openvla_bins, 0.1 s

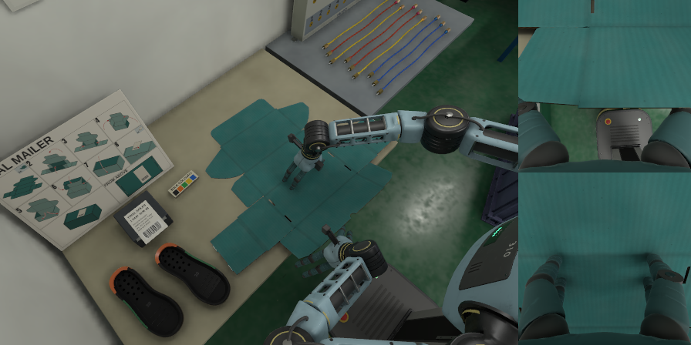R 148 -4 1029, -4 43 90, 76 -58 30, 112, tips 19 -66 131, 19 66 132, -19 67 131, -19 -67 130. L 190 227 920, -29 12 95, 76 -57 30, 112, tips 18 93 114, 19 -94 113, -19 -94 113, -19 94 113. Base. Camera 1722, -1 -48 -88

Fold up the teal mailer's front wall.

128 128 128 128 128 128 255 128 128 128 128 128 128 128 128 128 128 128 128 122 118 124 129 127 129 255 128 128 128 128 128 128 128 128 128 128 128 128 128 128 128
